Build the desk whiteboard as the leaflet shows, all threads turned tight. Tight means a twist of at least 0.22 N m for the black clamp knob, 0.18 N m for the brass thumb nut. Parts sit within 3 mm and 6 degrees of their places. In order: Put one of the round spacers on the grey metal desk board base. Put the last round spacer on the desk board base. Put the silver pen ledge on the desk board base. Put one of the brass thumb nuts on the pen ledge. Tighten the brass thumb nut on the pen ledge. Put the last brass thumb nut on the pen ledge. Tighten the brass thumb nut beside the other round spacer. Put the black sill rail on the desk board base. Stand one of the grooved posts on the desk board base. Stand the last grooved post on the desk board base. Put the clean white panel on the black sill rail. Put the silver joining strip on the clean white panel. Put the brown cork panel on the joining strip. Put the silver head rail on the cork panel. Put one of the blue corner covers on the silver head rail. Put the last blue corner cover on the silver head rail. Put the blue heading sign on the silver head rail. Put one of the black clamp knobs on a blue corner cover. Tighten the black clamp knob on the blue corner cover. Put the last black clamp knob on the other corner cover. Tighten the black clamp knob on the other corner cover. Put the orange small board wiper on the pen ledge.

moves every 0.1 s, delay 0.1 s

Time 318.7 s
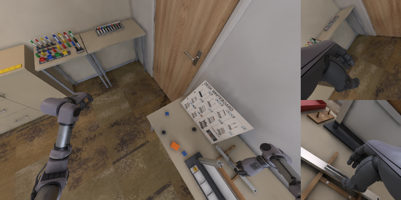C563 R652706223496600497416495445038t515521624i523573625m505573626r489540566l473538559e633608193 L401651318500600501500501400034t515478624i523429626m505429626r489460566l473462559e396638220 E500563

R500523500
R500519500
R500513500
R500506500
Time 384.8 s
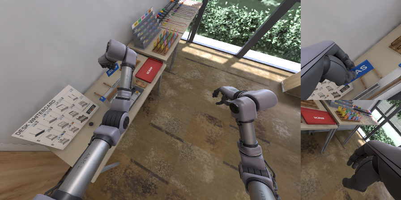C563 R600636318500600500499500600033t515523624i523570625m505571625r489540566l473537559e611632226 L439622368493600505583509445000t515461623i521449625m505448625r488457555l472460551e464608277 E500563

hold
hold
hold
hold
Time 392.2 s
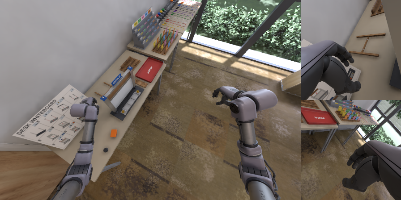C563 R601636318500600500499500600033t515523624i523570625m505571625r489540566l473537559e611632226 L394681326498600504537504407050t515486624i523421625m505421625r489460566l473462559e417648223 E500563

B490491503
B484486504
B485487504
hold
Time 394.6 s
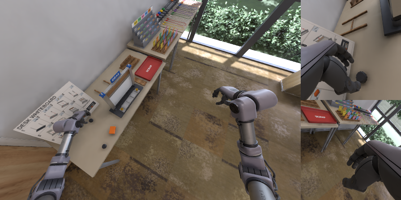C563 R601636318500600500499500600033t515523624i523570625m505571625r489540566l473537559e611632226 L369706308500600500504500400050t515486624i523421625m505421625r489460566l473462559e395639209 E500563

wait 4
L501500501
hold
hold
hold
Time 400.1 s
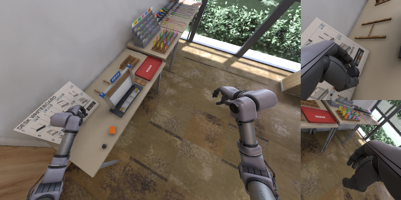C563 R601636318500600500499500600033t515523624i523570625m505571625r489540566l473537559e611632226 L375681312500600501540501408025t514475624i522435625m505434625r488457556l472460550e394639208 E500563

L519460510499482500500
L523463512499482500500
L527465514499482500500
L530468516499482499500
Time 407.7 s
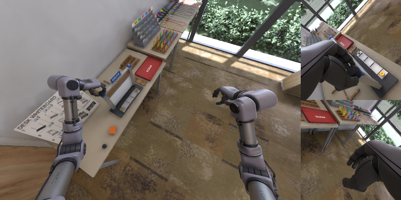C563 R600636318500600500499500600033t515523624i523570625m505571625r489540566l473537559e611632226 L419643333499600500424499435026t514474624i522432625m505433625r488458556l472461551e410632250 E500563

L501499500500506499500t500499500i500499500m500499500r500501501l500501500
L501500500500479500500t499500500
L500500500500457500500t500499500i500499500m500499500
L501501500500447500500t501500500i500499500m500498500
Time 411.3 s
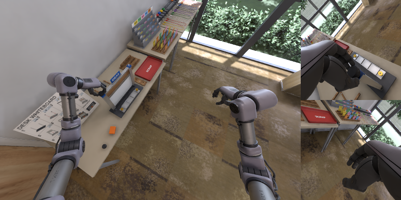C563 R600636318500600500499500600033t515523624i523570625m505571625r489540566l473537559e611632226 L419643334499600500427499431030t515477624i522431625m505432625r488458556l472461551e410633249 E500563

L501500500501446500500t500504500i500496500m500496500
L501500500500446500500t500503500i500498500
L500500500500445500500m500497500r500501502l500500501
L501500500500445500500t500498500m500502500r500502510l501502508
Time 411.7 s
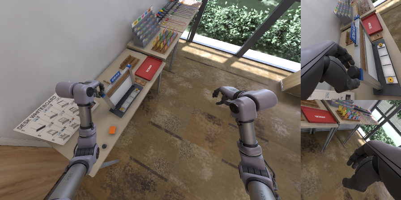C563 R601636318500600500499500600033t515523624i523570625m505571625r489540566l473537559e611632226 L419643334500600500500500400037t515480624i523428625m505428625r488458556l472461551e427642245 E500563

L500501500499445501500t500495501i500503501m500505500
L501501500499445501500
L501500501499445501500t500496500i500504500m500504500
L501499501499450501500i500502499m500501499
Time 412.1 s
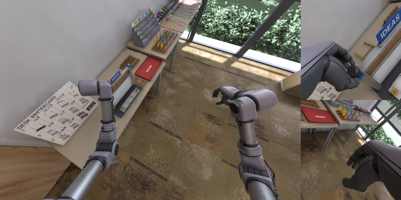C563 R601636318500600500499500600033t515523624i523570625m505571625r489540566l473537559e611632226 L419643333501600501573500432031t515477625i523430626m505431625r489460566l473463559e449641251 E500563

L501499500499469501500t501490498i500504499m500505499r500499498l500499499
L500500500499493501500t502483495i499507498m500508497r500500497l500500497
L500500499499521500500t502481495i499510498m500510497r500500497
L500500499500543500500t502481495i499510498m500511497r500500497l500500498
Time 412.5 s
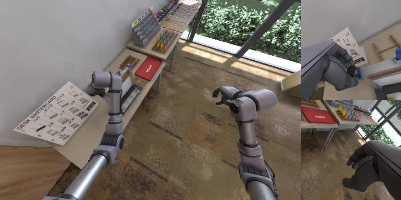C563 R601636318500600500499500600033t515523624i523570625m505571625r489540566l473537559e611632226 L419643334500600501596500472027t514474624i522432625m505432625r489460564l473462558e454636257 E500563

L499500500500551500500t501485496i499509498m500510497r500500497l500500498
L500500500500553500500t501483496i499509498r500500497l500500498
L500500500500555500500t501485496i499508498m500508497r500500497l500500498
L500500500500554500500t500487497i500506499m500506498r500499497l500499498
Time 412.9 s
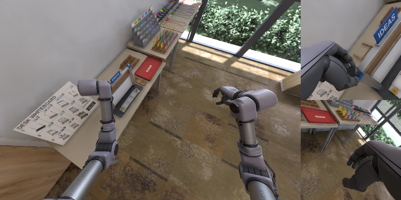C563 R601636318500600500499500600033t515523624i523570625m505571625r489540566l473537559e611632226 L419643334500600500553500415026t515474624i522433625m505433625r489460560l473463555e445642249 E500563

L500500500500554500500t500489497i500505499m500505498l500499498
L500500500500554499500t500490498i500504499r500499498l500499498
L500500500500555499500t500491498m500504498r500499498l500499498
L500500500500554499500i500503499
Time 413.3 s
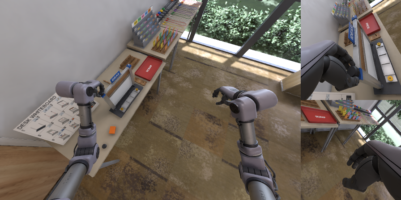C563 R601636318500600500499500600033t515523624i523570625m505571625r489540566l473537559e611632226 L419643333499600500475499403027t515475624i522433625m505433625r488459557l473462553e421640245 E500563

L500500500500554499500r500498499l500499499
L500499500500550499500t500492498m500503499r500499500
L500499500500531498500t500497500i500501500m500501500
L500499501500508499500t500501500i500500501m500499500r500501500l500501501
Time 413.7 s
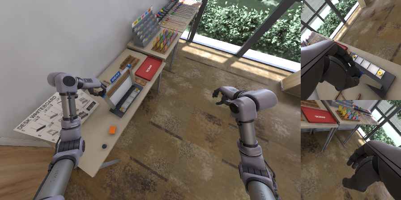C563 R600636318500600500499500600033t515523624i523570625m505571625r489540566l473537559e611632226 L419643333499600501413499450027t515475624i522432625m505433625r488457556l472460551e409630252 E500563

L500500501499480500500i500499500r500501500
L500501500499457500500t500501500i500499500m500499500
L501501499500448499500m500499500
L501500500501447500500t500502500i500497500m500497500
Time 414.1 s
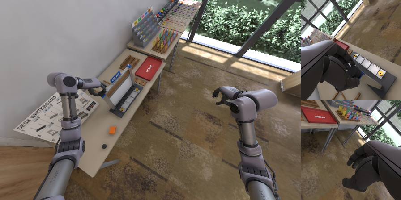C563 R600636318500600500499500600033t515523624i523570625m505571625r489540566l473537559e611632226 L419643333499600500428499431031t515477625i522431625m505432625r488458556l473461552e410633249 E500563

L500500501501446500500t500504500i500496500m500495500r500501503l500500502
L501500501500446500500t500503500r500501505l500501504
L500501500500446500500i500498500r500501507l500501505
L501500500500445501500t500496500i500503500m500502500r500501508l500501505
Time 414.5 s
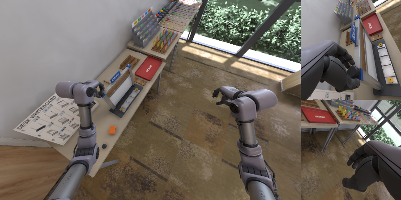C563 R601636318500600500499500600033t515523624i523570625m505571625r489540566l473537559e611632226 L419643334501600500500500400038t515480625i523427626m505427625r488459559l473462554e427642245 E500563

L501500500499446501500t500493500i499505500m500505500r500501505l500500504
L501500500499447501500i499506500l500500502
L500500500499446501500m500505500
L501500501499450501500t500494498i500502499m500501499
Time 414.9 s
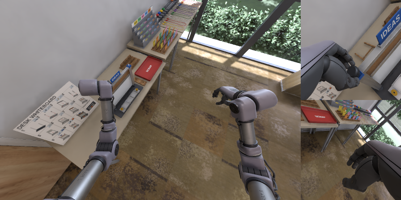C563 R601636318500600500499500600033t515523624i523570625m505571625r489540566l473537559e611632226 L419643333501600501574500432030t515476625i522431626m505431625r489460566l473462559e449641251 E500563

L501500501499470501500t501487496i500506498m500504498r500500498l500500498
Lt502484496i499508498m500505498r500500497
L500500499500498500500t503486497i499507498r500500497l500500497
Lt503488497i499508498r500500497
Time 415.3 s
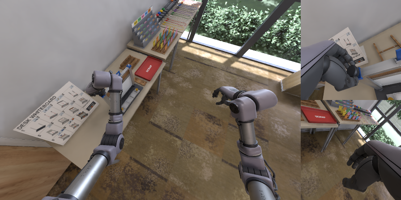C563 R601636318500600500499500600033t515523624i523570625m505571625r489540566l473537559e611632226 L419643334500600501597500474027t514473624i522432625m505431625r489460563l473462558e455635257 E500563

Lm500506498r500500497l500500498
Lr500500497l500500498
Lt501489497m500505498r500500497l500500498
L500500500499513500500
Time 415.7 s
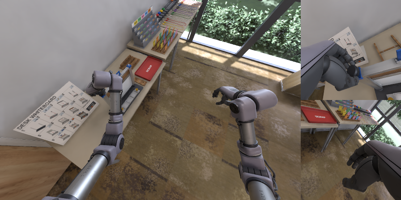C563 R601636318500600500499500600033t515523624i523570625m505571625r489540566l473537559e611632226 L419643334500600501597500474027t515473624i522432625m505432625r489460560l473462555e455635257 E500563

L500500500499534500500r500499498l500499498
L500500500500549500500
L500500500500553500500t501486497m500505499r500499498l500499498
L500500500501555500500t502484496i499509498m500506498r500499499
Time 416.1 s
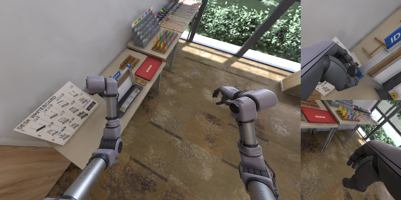C563 R601636318500600500499500600033t515523624i523570625m505571625r489540566l473537559e611632226 L419643334500600500577500436027t515474624i522432625m505432624r488459558l473462553e451640252 E500563

L500500500501553500500t502482495i499510498m500507498r500499499l500499499
L500500500500554500500t502481495r500498499l500499499
L500500500500554499500t502482495
L500500500500553499500t501483495i499509497m500506498l500499499
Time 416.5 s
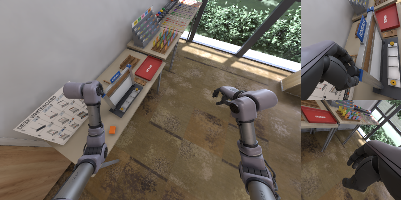C563 R601636318500600500499500600033t515523624i523570625m505571625r489540566l473537559e611632226 L419643333499600500504500400026t515474624i522433625m505433624r488458556l472461551e430643245 E500563

L500500500499554499500t501484496i499508498m500505498
L500500500499553499500t501485496i499507498
L500499501499553499500
L500499500500542499500t501493498i500504499m500502499
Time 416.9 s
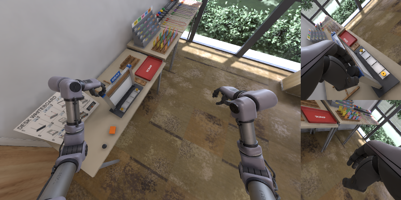C563 R600636318500600500499500600033t515523624i523570625m505571625r489540566l473537559e611632226 L419643333499600500431499428026t515474624i522433625m505433624r488457556l472460551e411634248 E500563

L501499500500520498500t500499500i500501500m500500501
L501500500500493499500t499500500i500499500m500499500
L500500501500467500500t499500500
L500500500500451500500i500499500m500499500
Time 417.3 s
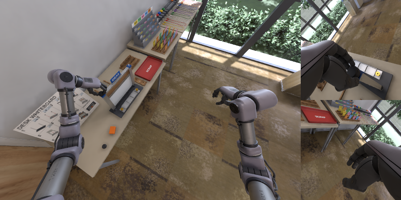C563 R600636318500600500499500600033t515523624i523570625m505571625r489540566l473537559e611632226 L419643333500600500412500453029t515476624i522432625m505432625r488457556l472460551e409629253 E500563

L501500500500446500500t501500500i500499500m500498500
L501500500501446500500t501504500i500496500m500495500
L501500501501445500500m500496500
L501500500500445500500m500498500
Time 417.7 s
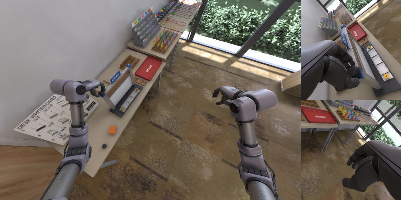C563 R601636318500600500499500600033t515523624i523570625m505571625r489540566l473537559e611632226 L419643333500600500469500405033t514477624i523430625m505429625r488457556l472460551e418639245 E500563

L500500500500445501500r500502504l500502504
L500500500499445501500t500495500i500504500m500503500r501503510l501503509
L501501500499444501500t500494500i500505500m500504500
L501500500499445501500i500505500m500504501r500501506
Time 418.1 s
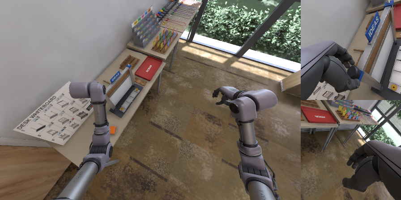C563 R601636318500600500499500600033t515523624i523570625m505571625r489540566l473537559e611632226 L419643333501600500548500412037t515479624i523428625m505428625r488459560l473462555e442643248 E500563

L500500500499447501500t501500500i500503500m500504501
L500499500500458502500t501494498i500503499m500502499
L501499500500480502500t502486496i500506498m500505497r500500497l500500498
L500500500499508500500t502479494i499509497m500507496
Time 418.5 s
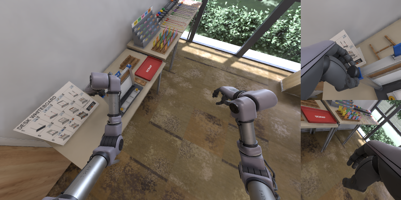C563 R601636318500600500499500600033t515523624i523570625m505571625r489540566l473537559e611632226 L419643334500600501595500470030t515476624i522432625m505432626r489460566l473463559e454636256 E500563

L499500499499533500500t502485496i499508498m500506497r500500497l500500497
L499499499500548500500i499509498m500507498r500500497
L500499500500554500500t501483496i499509498l500500498
L500499500500555501500t501482495i499510498m500507498r500500497l500500498
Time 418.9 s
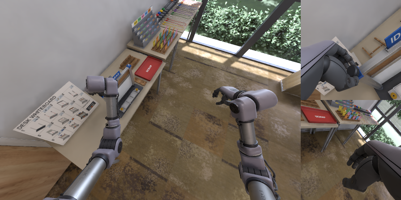C563 R601636318500600500499500600033t515523624i523570625m505571625r489540566l473537559e611632226 L419643333500600500577499437027t515474624i522431625m505432624r489460562l473463556e451640252 E500563

L500499500501555500500r500499497l500500498
L499499500501555499500l500499498
L499499500500556500500
L500499501500554500500r500499498l500499498
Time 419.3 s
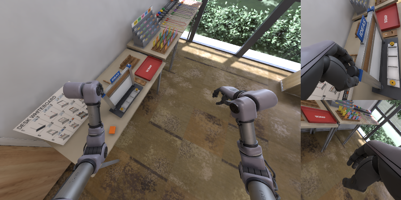C563 R601636318500600500499500600033t515523624i523570625m505571625r489540566l473537559e611632226 L419643333500600500505500400027t515474624i522432625m505432625r488459558l473462554e429643246 E500563

L500499501500555499500
L500499500500555499500
L500499500500554499500r500499499l500499499
L500499501501542498500t500491498i500504499m500503499
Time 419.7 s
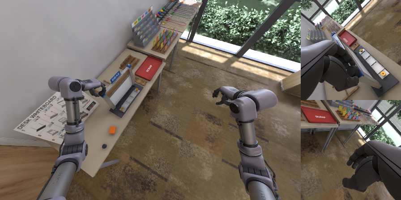C563 R600636318500600500499500600033t515523624i523570625m505571625r489540566l473537559e611632226 L419643333498600499431498428027t515474624i522432625m505432624r488458557l473461552e411634248 E500563

L500499501501520498500t501500500i500500501m500501500r500500501l500500501
L501499501500493499500t500501500i500499500m500499500r500501501l500501501
L501500501500467500500m500499500
L501500500500452500500t500499500i500499500m500498500
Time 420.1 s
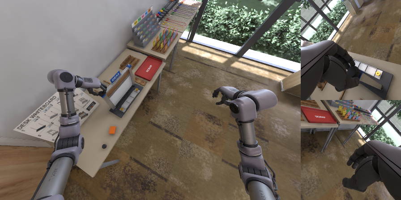C563 R600636318500600500499500600033t515523624i523570625m505571625r489540566l473537559e611632226 L419643333500600500412500452030t515477624i522432626m505432625r488458557l473461552e409629253 E500563

L501500499500448500500t500500499i500498500m500498500
L501500500501446500500t500503500i500496500m500496500
L501500501501447500500m500498500
L501500500500446500500m500498500r500500501
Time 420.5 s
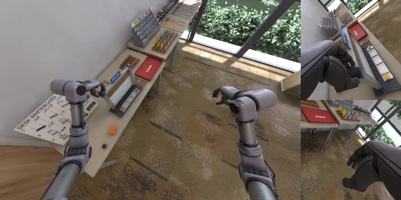C563 R601636318500600500499500600033t515523624i523570625m505571625r489540566l473537559e611632226 L419643333500600500470500405033t515477624i523429626m505429625r488458557l473462553e418640245 E500563

L500500500499446501500i500499500r500501504l500501503
L500500500499446501500t500496501i500505500m500503501r500501509l500501507
L501501500499447501500t500495501
L501500500499447501500t500495500i499506500m500504500
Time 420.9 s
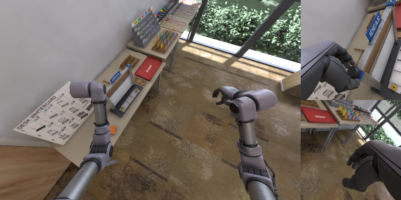C563 R601636318500600500499500600033t515523624i523570625m505571625r489540566l473537559e611632226 L419643333501600500550500413036t515479624i523428626m505428625r489460561l473463556e443643248 E500563

L501500500499445501500t500496499i500502499r500500501
L501500501499459501500t501491498i500505499m500504499r500500498l500500499
L501500500500481501500t502485496i499507498m500507498r500500497l500500497
L500500499t502484496i499509498m500508497r500500497
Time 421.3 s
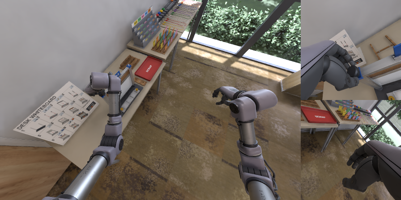C563 R601636318500600500499500600033t515523624i523570625m505571625r489540566l473537559e611632226 L419643334501600501595500470028t514475624i522431625m505431625r489460565l473463559e454636257 E500563

Lr500500497l500500497
Lt502486496r500500497l500500498
L500500500499512500500t502487497i499507498m500506498r500500497l500500498
L500500500499534500500t502488497r500500497l500500498
